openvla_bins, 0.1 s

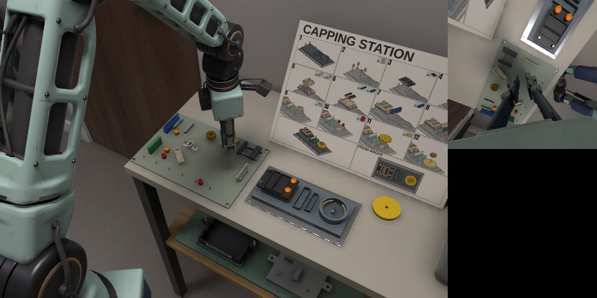R 10 -11 948, 6 67 74, 19 72 -66, 18. Base. Camera 775, -6 -67 -74

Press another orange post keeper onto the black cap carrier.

115 120 136 131 140 142 33 128 128 128
